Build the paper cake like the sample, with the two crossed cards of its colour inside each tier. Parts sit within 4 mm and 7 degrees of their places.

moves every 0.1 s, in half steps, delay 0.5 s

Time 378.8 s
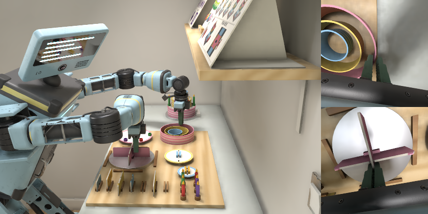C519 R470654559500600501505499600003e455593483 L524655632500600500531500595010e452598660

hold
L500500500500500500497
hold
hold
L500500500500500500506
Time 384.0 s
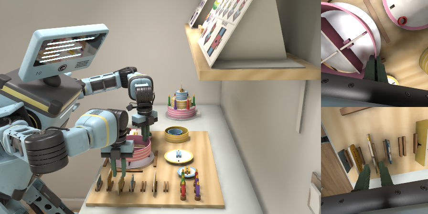C519 R460648500501600501600500495022e425589431 L480649572500600499574501567003e458592646

L500510500
L500510500
L500512500
L500508500
L500504500
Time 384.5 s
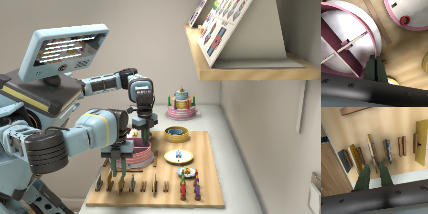C519 R460648500501600501600500495022e425589431 L480652571500600499574501567003e458594646

L500500500
hold
hold
hold
hold
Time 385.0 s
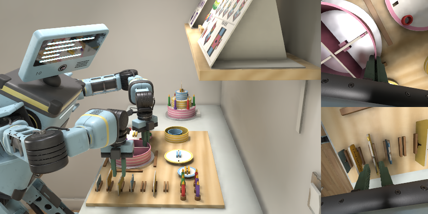C519 R460648500501600501600500495022e425589431 L480654571500600499574501567003e458595646

hold
L500500500500500500510
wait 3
L500490500
L499474498
L496456506500504500500
L492442520500512500500
L486448540500520500524
L478474557500530500500
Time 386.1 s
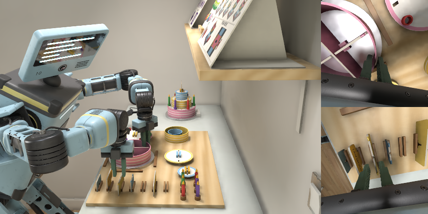C519 R460648500501600501600500495022e425589431 L480654571500600499574501567013e458595646

L475496568501536502500
L473506568501538502500e468502567
L473508568500538500500
L473508568502536499500
L474510570502536499500
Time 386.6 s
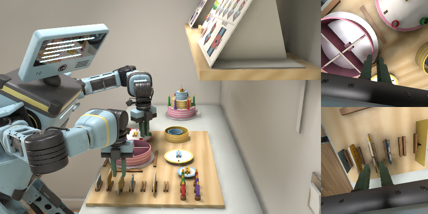C519 R460648500501600501600499495022e425589431 L478642577500600499581500558025e455590654

L474516570501536502500
L475522568501536502500
L476530565500536500500
L482534551500528500500
L488538530500516500500
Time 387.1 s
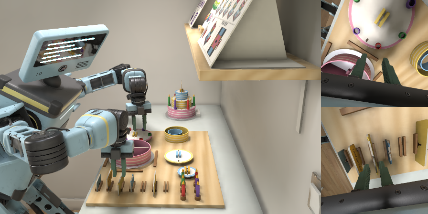C519 R460648500501600501600499495022e425589431 L471644596500600500596500526037e444593671

L495528513e490508507
L500514504503502501500e500498500
L500502500
L499500498500500500500
hold
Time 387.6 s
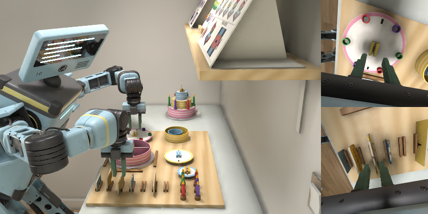C519 R460648500501600501600499495022e425589431 L465651612500600499600500497037e433599684

L500504500
L500510500
L500518500500500500493
L500522500
L500520500
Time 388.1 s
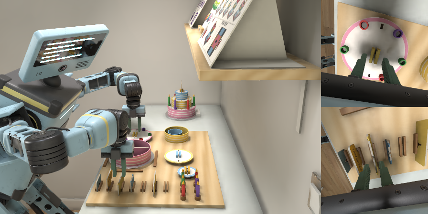C519 R460648500501600501600500495022e425589431 L465654613500600500600500495037e433599684

L500516500
L500510500
hold
hold
L500498500500500500488
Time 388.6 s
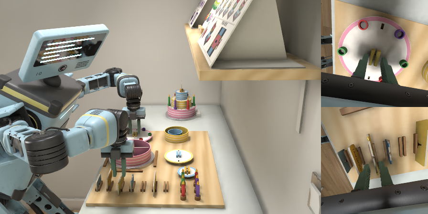C519 R460648500501600501600500495022e425589431 L465658613500600500600500495030e433601684

hold
L500500500
hold
L500498500
L500482500500500500496
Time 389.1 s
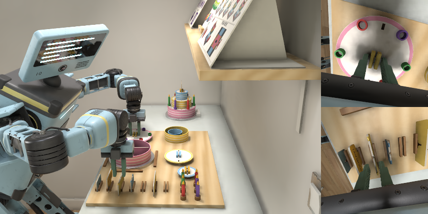C519 R460648500501600501600500495022e425589431 L465659613500600500600500495030e433601684

L501462493
L501444471
L500436445e539462461
L501444420
L502460402
L501474391
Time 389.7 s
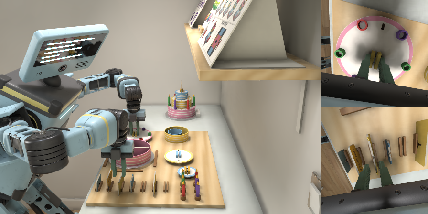C519 R460648500501600501600500495022e425589431 L465657613500600500600500495020e433600684

L501482391e560478407
L501486391e551480402
L501488391e544484401
L502496393e537492400
L501508404e527500409
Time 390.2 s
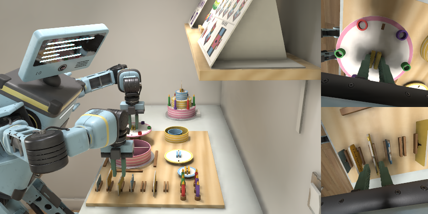C519 R460649500500600501600500495022e425589431 L465643594500600500600500495020e448592666

L500522436e517508439
L501526466
L500520491
hold
L500500500
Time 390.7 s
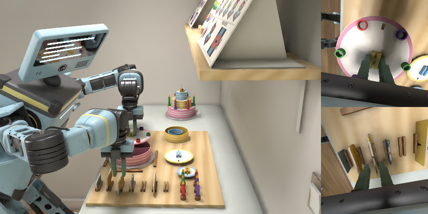C519 R460648500501600501600500495022e425589431 L465641564499600500600501495020e459589639

hold
hold
L501502502
L501506502
L500508500
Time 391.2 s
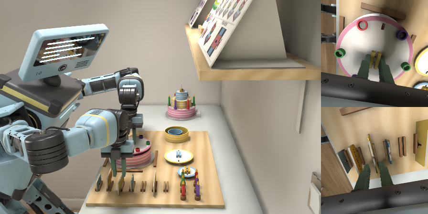C519 R460648500500600501600500495022e425589431 L465645558500600500600500495020e460591635

L500506500
L500508500
L500510500
L500510500
hold
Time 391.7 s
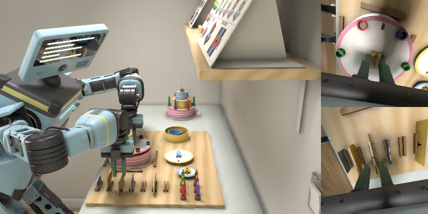C519 R460648500501600501600500495022e425589431 L465646558500600500600500495020e460591635

L500500500
hold
hold
hold
hold
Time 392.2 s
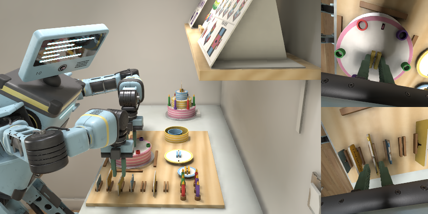C519 R460648500501600501600500495022e425589431 L465648558500600500600500495020e461592635

hold
R500502500500500500497
R500510500
R500522500500500500497
R500530500
R500534500500500500497
R500528500
R500520500500500500496
R500510500
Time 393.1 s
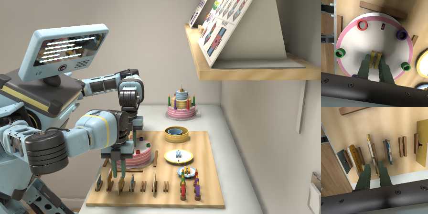C519 R460651500501600501600499495016e425590431 L465648558500600500600500495020e461592635

hold
R500500500
R500500500500500500497 L500500500500500500512
hold
hold
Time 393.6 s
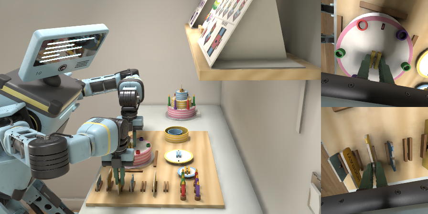C519 R460657500501600501600499495008e426593431 L465648558500600500600500495020e461592635

hold
R500498500500500500497 L500498500
R500484500 L500484500
R501468502 L503468501500500500497
R502448513500500500506 L518452514
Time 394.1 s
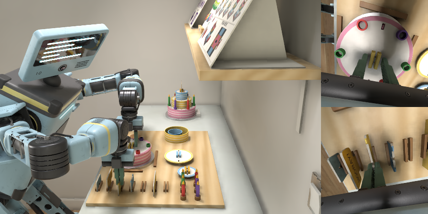C519 R460657500501600501600499495003e426593431 L465648558500600500600500495032e461592635

R502434528e515464522 L538448528500500500497
R505436553e532454543 L561468548
R509448578 L576492561500500500497
R508462591 L581506568
R508472596 L583506567500500500497
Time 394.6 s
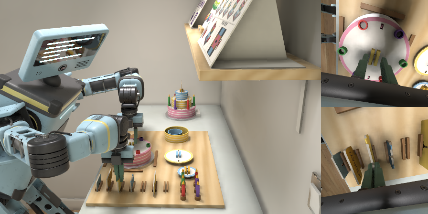C519 R460651501501600501600499495003e426590431 L466642559500600500600500495029e460589636

R509478598 L582506565e491506528
R509480598 L582506565500500500497e492502521
R509480598 L582506565
R509482598 L582508565501500497497
R508494591e525488585 L582508565
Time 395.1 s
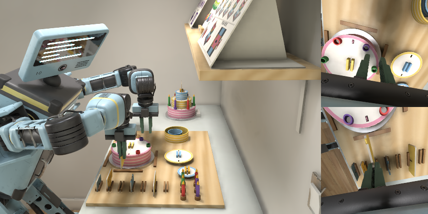C519 R462638521500600500600500495003e438581448 L486638574499600499600501495020e458590646

R508504581e519492577 L582508565
R504514554 L579510564
R503522525 L580512561
R502518508 L573524556
L565534548
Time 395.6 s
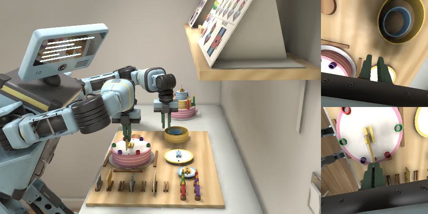C519 R464633548500600501600500495003e448577472 L509640592500600499600500495014e457592649

R500500500 L542538531
L520534515
L508520503
hold
hold
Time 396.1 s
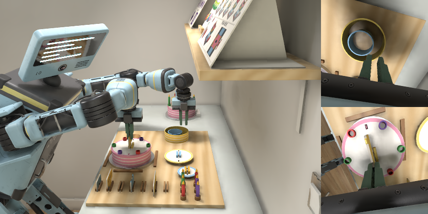C519 R465637555500600501600500495003e451578479 L529646608500600499600500495014e460596641

hold
hold
R500504500
R500506500499500498500 L500500500
R500508500
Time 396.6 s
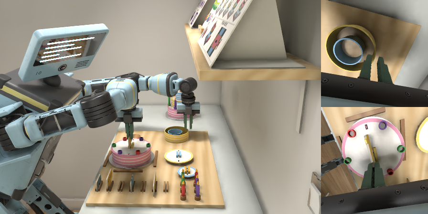C519 R465637555500600501600500495003e451578479 L532650610500600499600500495014e460599639

R500508500
R498510501
R500510500
R500510500
R500512500
R500512500
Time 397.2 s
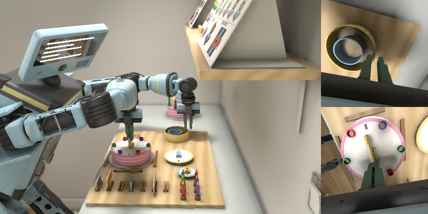C519 R465638555501600501600499495003e451578479 L532650610500600499600500495014e460599640

R500510500
hold
hold
R500504500500500500513
hold
